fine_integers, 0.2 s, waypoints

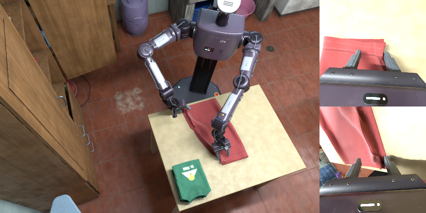R 453 -105 827, -20 57 -79, 22 -76 -61, 60. L 721 196 815, 37 40 -84, 47 -86 -20, 60. Base. Camera 1326 -159 2505, -46 -7 -89, -21 98 3
45273,-10549,82730,-24660,-3672,1626,5998,72111,19571,81482,-26740,-6116,-6688,6004,0,0,0

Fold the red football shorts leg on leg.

45068,-10418,82825,-25259,-3978,1410,6298,71567,19561,82969,-27031,-6024,-6518,6003,-3,0,-4
